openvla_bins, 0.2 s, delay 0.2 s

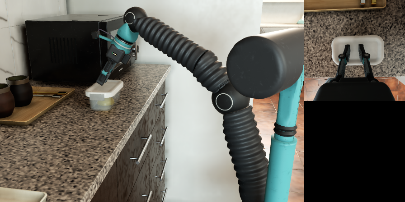R -168 -76 1118, -50 79 36, 18 -31 93, 24. Camera 1274, -1 -95 -31

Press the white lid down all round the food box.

128 135 131 127 128 128 64
